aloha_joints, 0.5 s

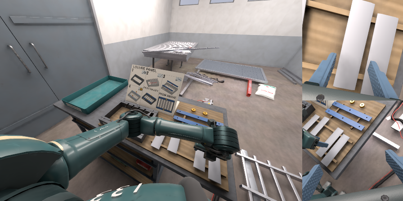R joints -8 55 51 123 -81 100 -19, 348 -391 289, 53 48 -70, 64 -77 -5, 110. L joints 63 -6 -83 90 -136 97 82, 399 -128 78, 32 -4 -95, -13 -99 0, 56. Torso joints 458. Base. Camera 111 28 540, 75 26 -61, 32 -95 0
[1.099, -0.098, -1.445, 1.575, -2.377, 1.691, 1.424, 0.51, -0.131, 0.959, 0.889, 2.139, -1.420, 1.743, -0.332, 1.00, 0.458, 0.000, 0.000, 0.000]

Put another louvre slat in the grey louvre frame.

[1.062, -0.090, -1.488, 1.494, -2.414, 1.592, 1.382, 0.51, -0.131, 0.959, 0.890, 2.139, -1.420, 1.743, -0.332, 1.00, 0.458, 0.000, 0.000, 0.000]
